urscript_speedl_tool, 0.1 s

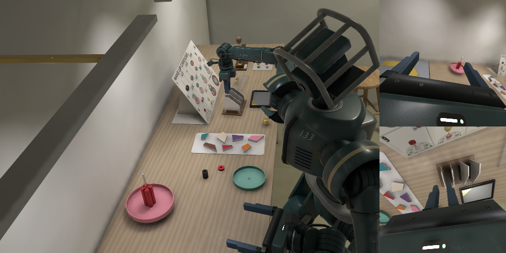R 64 1029 1695, 0 100 0, 29 0 96, 19. L 31 777 644, -90 7 43, 43 0 90, 110. Base. Camera 1171, -7 59 81, 99 12 0

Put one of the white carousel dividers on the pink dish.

speedl(in_tool([0.003, -0.005, 0.125, -0.03, -0.02, -0.05]), a=5) # right
rq_move(210) # right
speedl(in_tool([0.000, 0.000, 0.000, 0.00, 0.00, 0.00]), a=5) # left
rq_move(0) # left
set_base([0.000, 0.000, 0.00])
